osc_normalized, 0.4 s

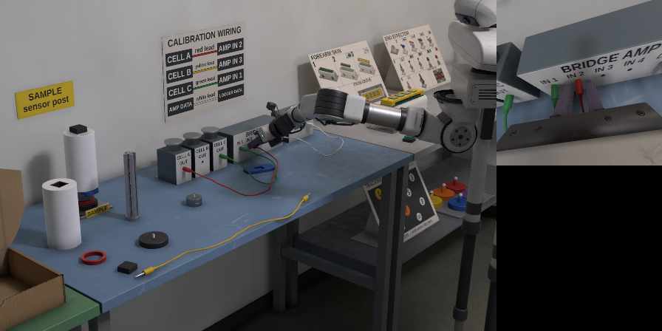R 821 -433 908, 62 -52 -59, -65 -76 -1, 24. Base. Camera 767 2127 1759, 3 -94 -34, -100 -3 0

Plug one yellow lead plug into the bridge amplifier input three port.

[-0.093, 0.080, 0.140, -0.027, -0.028, -0.028, 0.56, 0.000, 0.000, 0.000]
